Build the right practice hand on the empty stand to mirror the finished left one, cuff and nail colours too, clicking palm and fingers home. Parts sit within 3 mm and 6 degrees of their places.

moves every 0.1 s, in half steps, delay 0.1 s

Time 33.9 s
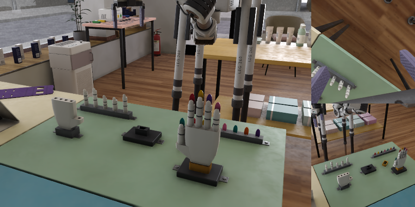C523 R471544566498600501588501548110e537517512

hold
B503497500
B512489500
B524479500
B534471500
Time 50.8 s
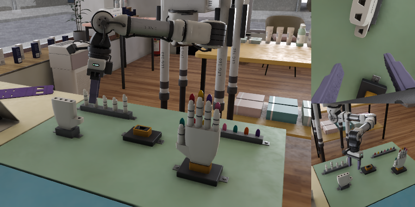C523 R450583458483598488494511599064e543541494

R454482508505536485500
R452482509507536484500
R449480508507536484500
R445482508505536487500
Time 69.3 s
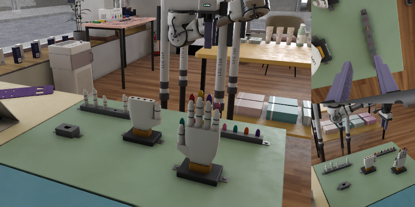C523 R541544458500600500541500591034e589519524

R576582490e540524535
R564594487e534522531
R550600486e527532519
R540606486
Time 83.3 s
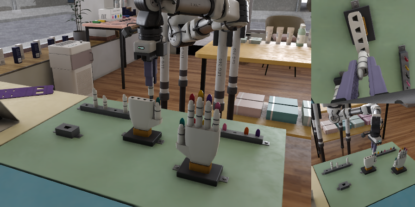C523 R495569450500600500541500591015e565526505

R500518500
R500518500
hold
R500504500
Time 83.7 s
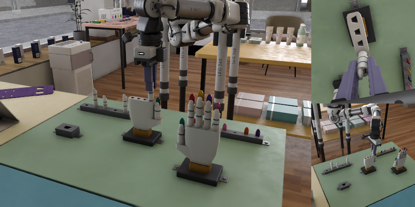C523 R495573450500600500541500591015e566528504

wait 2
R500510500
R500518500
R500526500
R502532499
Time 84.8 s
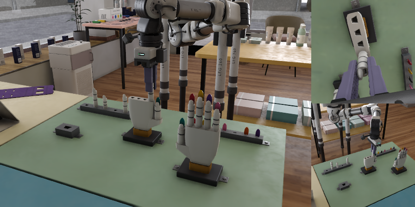C523 R495573450499600498541502591015e566528504

R502512499
R502502499
R502496499
R502494499
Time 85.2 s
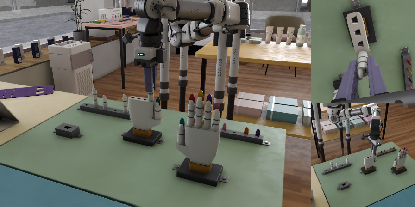C523 R495573450499600499541501591015e566528504

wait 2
R500496500502500499523
R502498499
hold
R500496500
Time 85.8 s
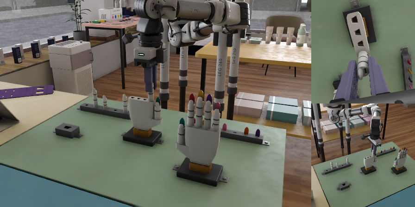C523 R495573450499600499541501591025e566528504

R493480503
R483460507
R459452517
R436462528
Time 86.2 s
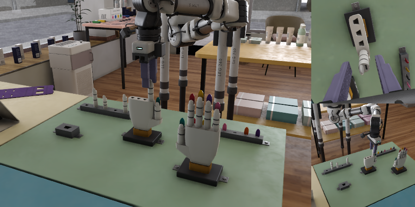C523 R493568451500600500541500591038e565526504

R416482543
R408500555
R405516565
R410526571
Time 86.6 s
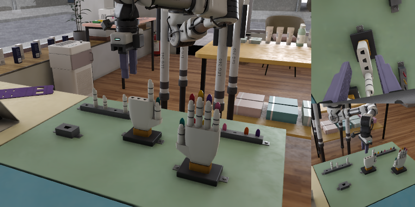C523 R477565460500600500541500591038e556522502

R416534575
R424536579
R429540581
R433542584
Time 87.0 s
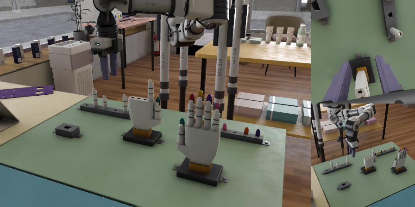C523 R460572475500600500541500591038e547523500

R436544587
R439544588
R446548589
R451548587
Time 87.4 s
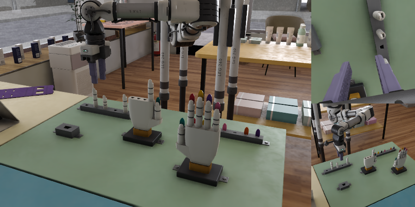C523 R448581493500600500541500591038e539524498

R463546573
R473542556
R487546531
R496552512
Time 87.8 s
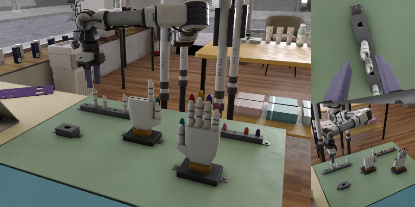C523 R441590506500600500541500591038e531526497

R498550501
R500542500
R500524500
hold
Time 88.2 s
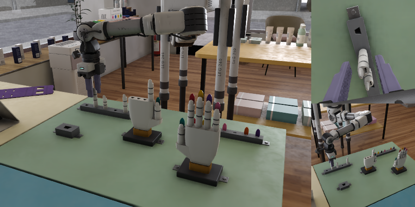C523 R441599507500600501541500591038e529530495

hold
hold
R500500500498500501462
hold
hold
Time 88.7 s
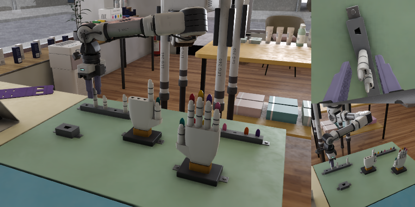C523 R441599507499600500541500591038e530531495

hold
hold
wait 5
R499492498
R499474498
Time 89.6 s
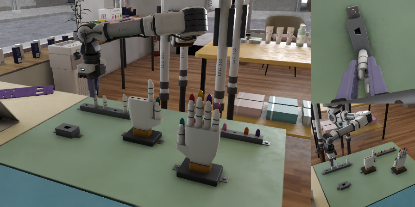C523 R441599507499600500541500591015e530531495

R504456490
R511446474
R521442450
R532442426
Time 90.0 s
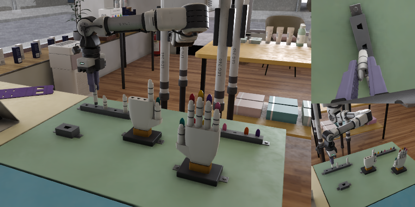C523 R441592505499600500541501591015e531528496

R544444413502500499500
R551448408
R556450410
R559452413
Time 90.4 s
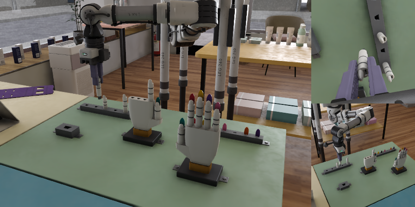C523 R449581489499600501541500591015e539525497

R565454415
R570456417
R576458421
R578458427
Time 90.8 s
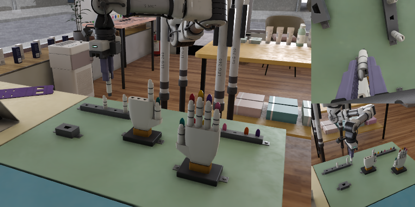C523 R462571471499600500541500591015e547523499

R585462433
R590464439
R585472450
R574484463
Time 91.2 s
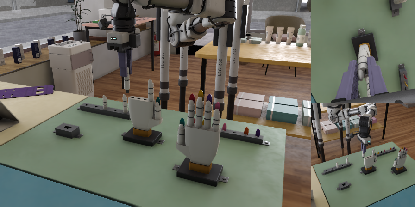C523 R479564457499600500541500591015e556522502

R552502479
R527520491
R510526498
hold
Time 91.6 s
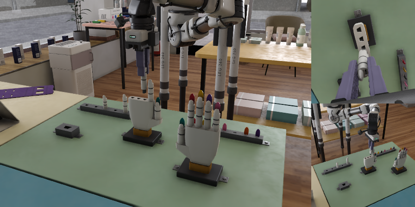C523 R490563452499600500541500591015e562523504

hold
hold
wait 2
R497500499
hold
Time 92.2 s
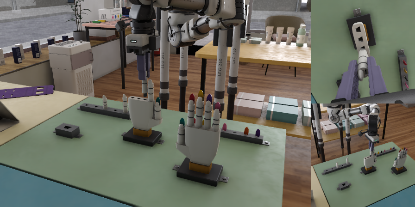C523 R490565452500600500541500591015e562524504

hold
hold
R500508500500502500500
R498516501
R500520500
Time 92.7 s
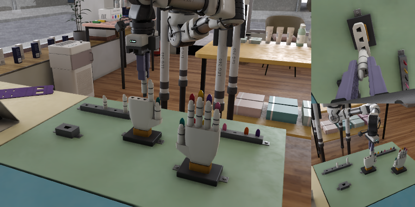C523 R490565452500600500541500591015e562524504

R500518500
R500518500
R500518500
R500512500
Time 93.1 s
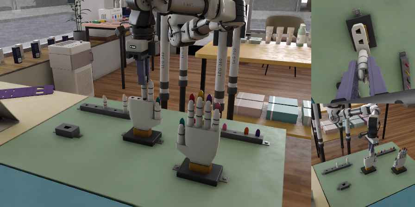C523 R490569452500600500542500591015e562526503

hold
hold
R500510500
R500518500
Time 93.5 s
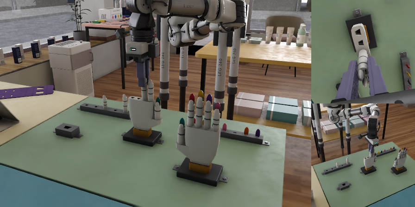C523 R490570452500600500542500591015e563526503

R500526500
R500532500
R499534498
R499538498
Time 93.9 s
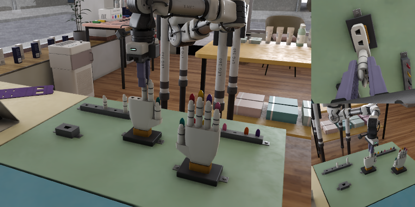C523 R490571452499600499542501591015e563527503

hold
R499536498
R499526498
R499512498
R500502500
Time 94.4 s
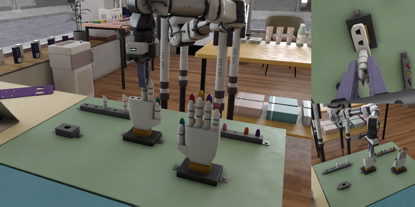C523 R490571452499600499542501591015e563527503

R498496501
R498494501
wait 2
R500496500502500499523
R500498500
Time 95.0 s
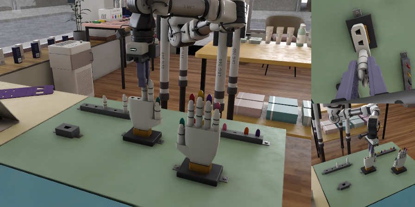C523 R490571452499600499542501591015e563526503

hold
R498496501
R496478500
R490460502
R478456509
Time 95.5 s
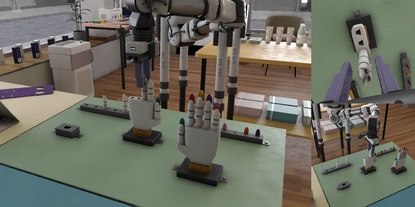C523 R490569452500600500542500591038e562526503

R463468520
R451498538
R443526556
R448550573
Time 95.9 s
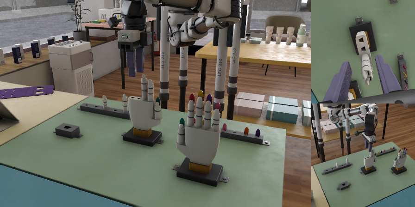C523 R483563456500600500542500591038e558522503

R454560584
R465566590
R471568592
R479568591
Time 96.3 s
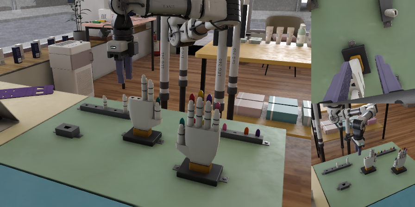C523 R474574472500600500542500591038e558525502

R484566589500498500500
R490560575
R494554559
R497554534
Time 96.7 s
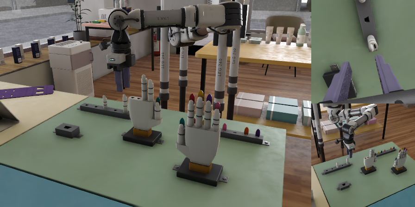C523 R470587489500600500541500591038e559528501

R500554515
R501552502
R500542500
R500526500
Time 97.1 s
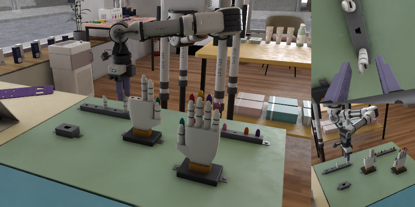C523 R470598494500600500541500591038e560532500

hold
hold
hold
R500500500500500500462
R502500499
